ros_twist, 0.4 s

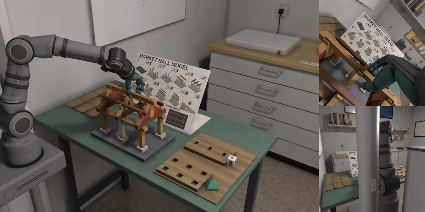R 461 -218 227, 2 5 -100, 100 1 2, 37, tips 13 14 105, 18 64 106, 4 64 106. Base. Camera -396 -1023 803, 69 54 -48, 62 -79 0

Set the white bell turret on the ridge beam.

twist: {linear: {x: 0.086, y: 0.004, z: 0.102}, angular: {x: -0.05, y: 0.01, z: 0.07}}
gripper: {position: 0.037}
thumb: {thumb_x: 0.000, thumb_y: 0.000, thumb_z: 0.000}
index: {index_x: 0.000, index_y: 0.000, index_z: 0.000}
middle: {middle_x: 0.000, middle_y: 0.000, middle_z: 0.000}
cmd_vel: {linear: {x: 0.000, y: 0.000}, angular: {z: 0.000}}
